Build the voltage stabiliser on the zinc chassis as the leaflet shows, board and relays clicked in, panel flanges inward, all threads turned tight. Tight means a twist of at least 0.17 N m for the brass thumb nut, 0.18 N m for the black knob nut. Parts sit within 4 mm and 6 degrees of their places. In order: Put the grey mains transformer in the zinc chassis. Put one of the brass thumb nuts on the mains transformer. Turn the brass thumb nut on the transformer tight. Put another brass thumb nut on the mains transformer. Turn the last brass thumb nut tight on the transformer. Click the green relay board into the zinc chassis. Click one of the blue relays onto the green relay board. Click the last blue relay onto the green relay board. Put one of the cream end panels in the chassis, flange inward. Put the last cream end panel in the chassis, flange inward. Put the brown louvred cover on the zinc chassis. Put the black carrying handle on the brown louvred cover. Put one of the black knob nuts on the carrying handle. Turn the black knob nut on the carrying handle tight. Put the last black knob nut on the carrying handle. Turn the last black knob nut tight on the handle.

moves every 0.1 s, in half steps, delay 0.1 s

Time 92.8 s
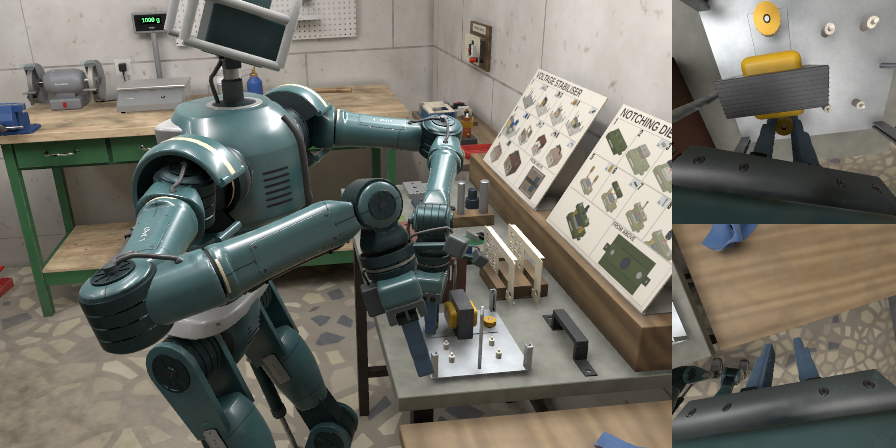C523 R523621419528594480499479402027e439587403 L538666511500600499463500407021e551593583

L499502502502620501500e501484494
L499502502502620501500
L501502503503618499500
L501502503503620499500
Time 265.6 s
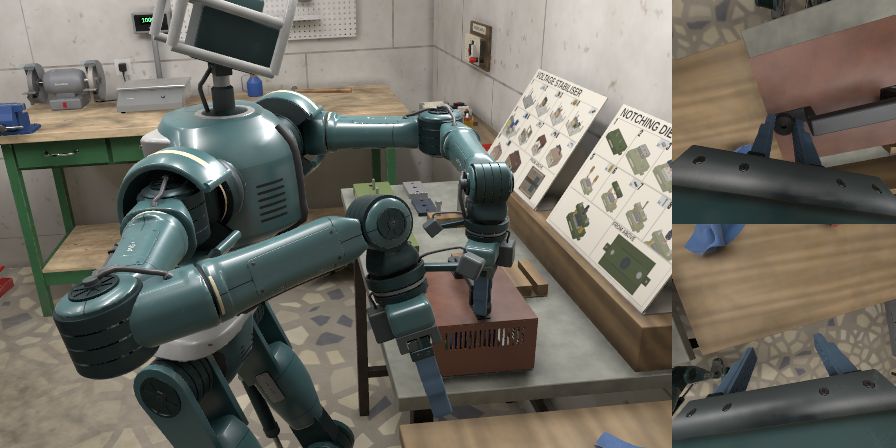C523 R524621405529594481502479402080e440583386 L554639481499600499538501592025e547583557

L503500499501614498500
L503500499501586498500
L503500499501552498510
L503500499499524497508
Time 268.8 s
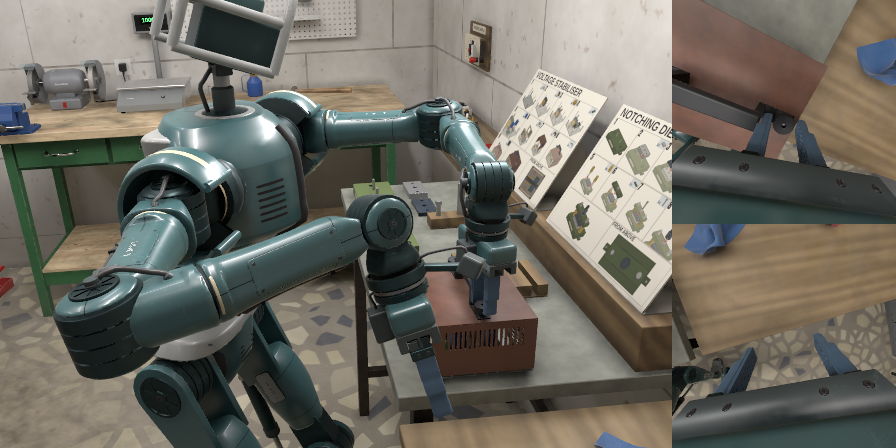C523 R524621405528594481502479402080e440583386 L555638481500600499538499408033e547579556

L500502500500448500487
L500500500500476500500
hold
hold
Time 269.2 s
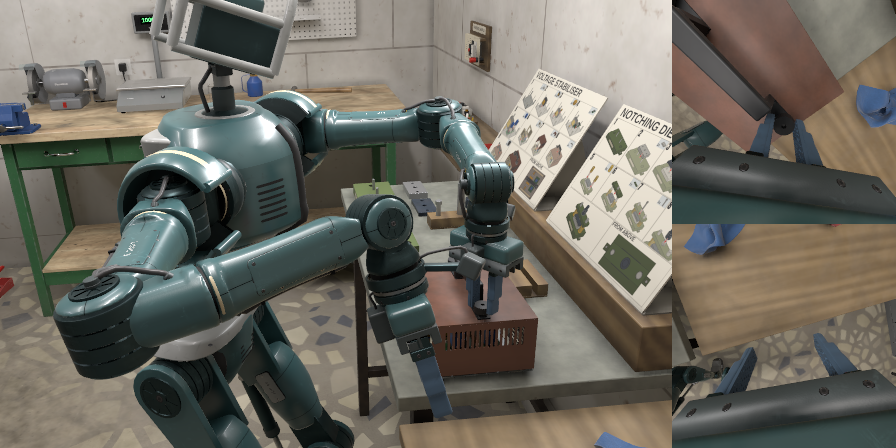C523 R524621405528594481502479402080e440583386 L555638481500600500567500426027e547578556

hold
L500500500500500500492
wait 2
L500500500500546500500
L500500500500594500500
L500500500500612500500
L500500500500612500500
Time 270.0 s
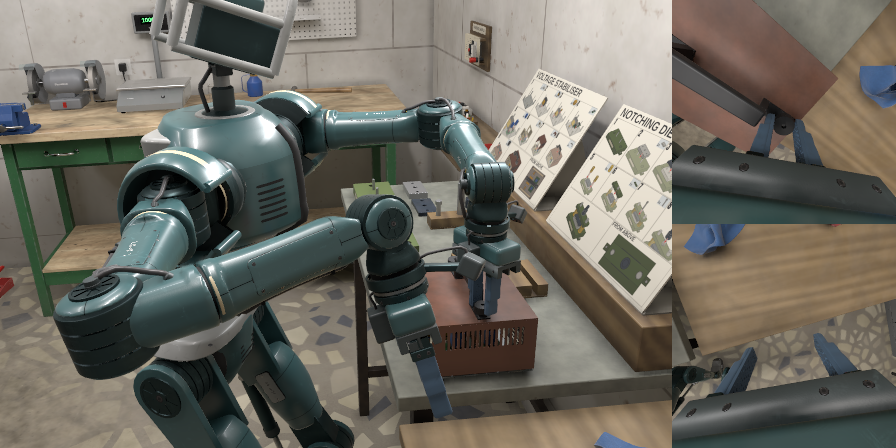C523 R524621405528594481502479402080e440583386 L555639481500600499548499412027e547579556

L500500500500612500500
L500500500500612500500
L500500500501612498500
L500500500501612498500
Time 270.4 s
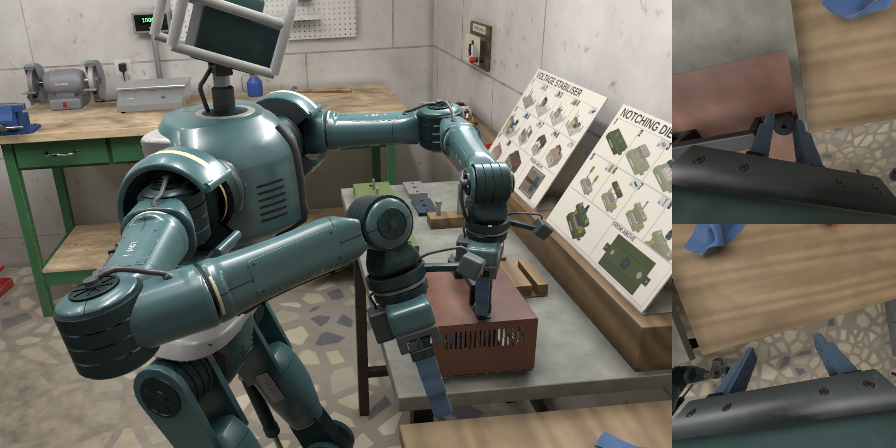C523 R524621405528594481502479402080e440583386 L555639481500600499467499406027e547580556

L500500500503612499500
L501500503503612499500
L501500503501614498500
L501500503501610498500
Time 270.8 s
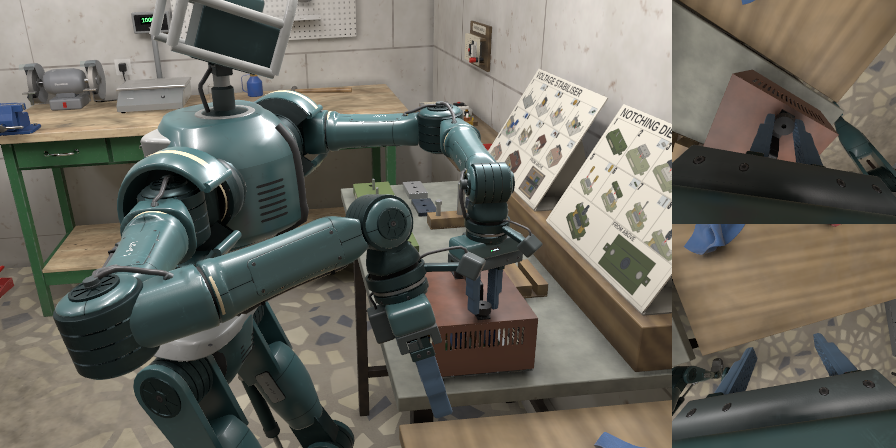C523 R524621405528594481502479402080e440583386 L555639481500600499405499470027e547581556

L502500501501584498500
L503500499500554500500
L501500498500540500500
L502500501500538500500
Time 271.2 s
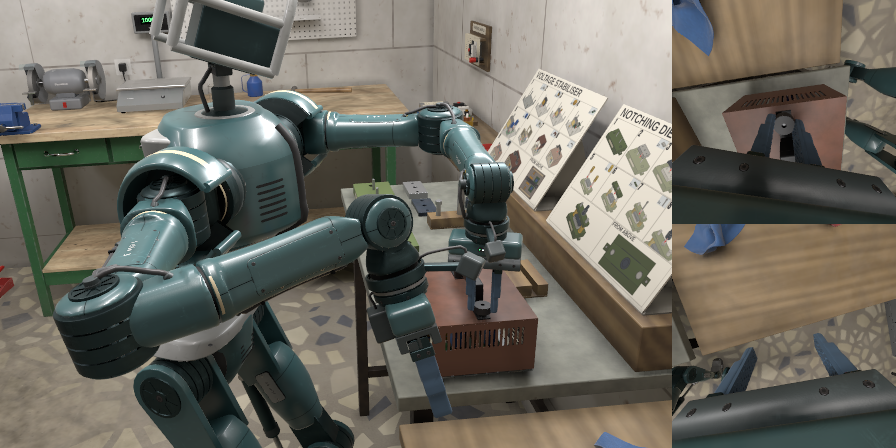C523 R524621405529594481502479402080e440583386 L555639481500600499404500528025e547581556

L500500500500492500500
hold
hold
hold
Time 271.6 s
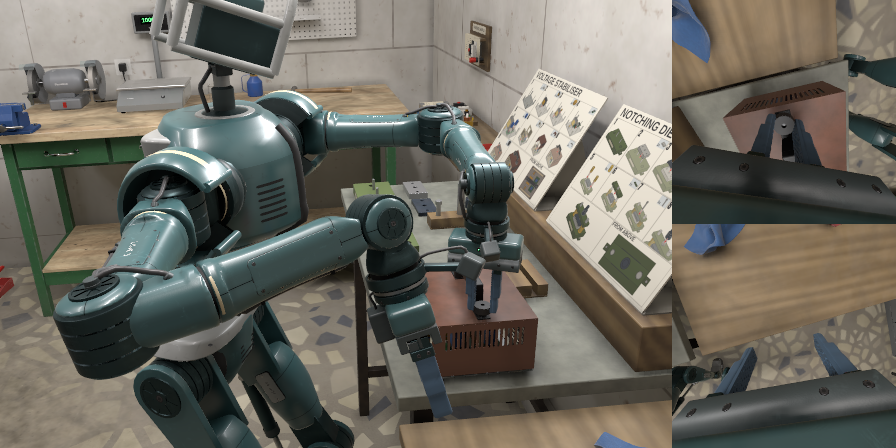C523 R524621405528594481502479402080e440583386 L554639481500600499407500536025e547582556

hold
L500500500500498500510
L500500500500498500506
hold
hold
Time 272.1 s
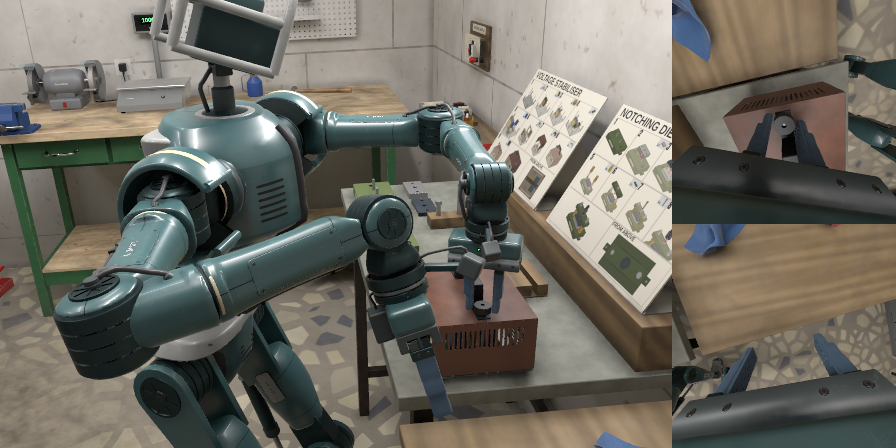C523 R524621405528594481502479402080e440583386 L555639481500600499406500534031e547582556

L500498500
L500492500
L502480501
L502462505500498500500
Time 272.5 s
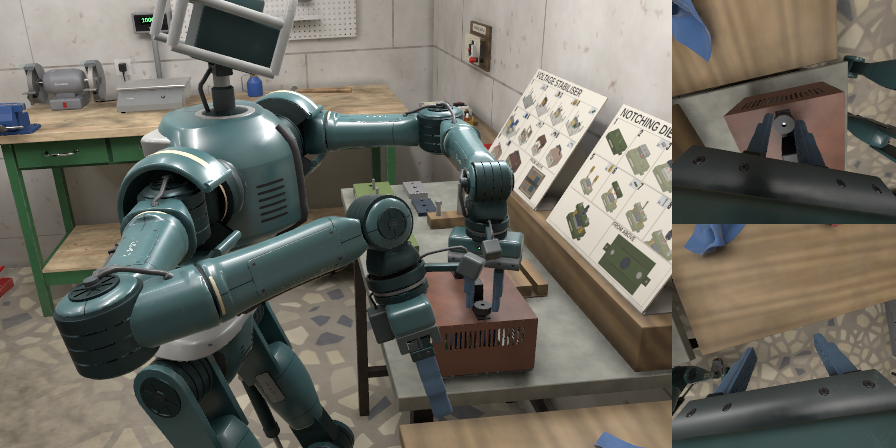C523 R524621405528594481502479402080e440583386 L555637481500600499406500534031e547581556

L503450515498494499500
L508450542496484498500
L514456570494472495500
L521470596492460494500
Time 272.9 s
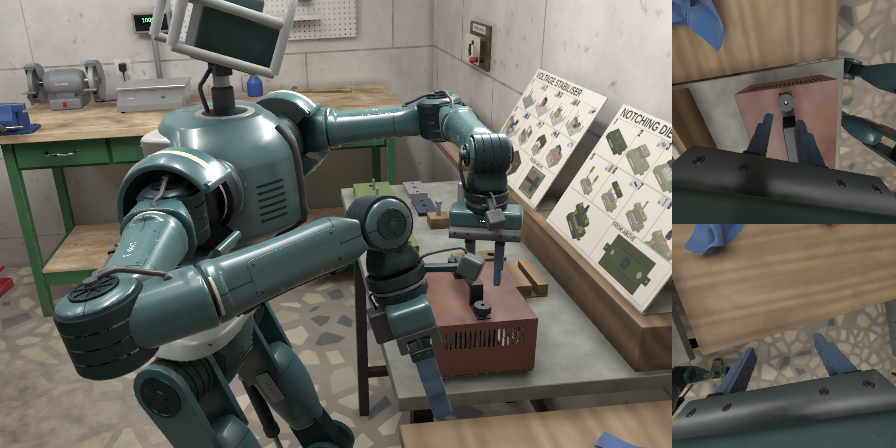C523 R524621405529594481502479402080e440583386 L556627487501600497403502526031e547577562

L524480611490454493500
L527486619490452493500
L527488619490452493500
L527488619491452491500
